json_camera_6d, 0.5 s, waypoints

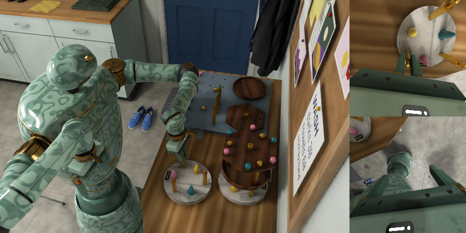R -252 193 912, 5 70 71, -41 67 -63, 110. L 32 162 1144, 18 74 65, -43 65 -62, 14. Base. Camera 1016, -5 -70 -71
{"right": {"position": [-0.252, 0.193, 0.912], "rotation": [0.913, 0.258, -0.317, -0.406, 0.665, -0.627], "gripper": 0.110}, "left": {"position": [0.032, 0.162, 1.144], "rotation": [0.885, 0.170, -0.433, -0.430, 0.655, -0.622], "gripper": 0.014}, "base": [0.000, 0.000, 0.000]}

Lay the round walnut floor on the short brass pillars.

{"right": {"position": [-0.253, 0.194, 0.912], "rotation": [0.913, 0.257, -0.318, -0.406, 0.665, -0.627], "gripper": 0.110}, "left": {"position": [0.032, 0.155, 1.137], "rotation": [0.885, 0.172, -0.433, -0.430, 0.658, -0.618], "gripper": 0.034}, "base": [0.000, 0.000, 0.000]}
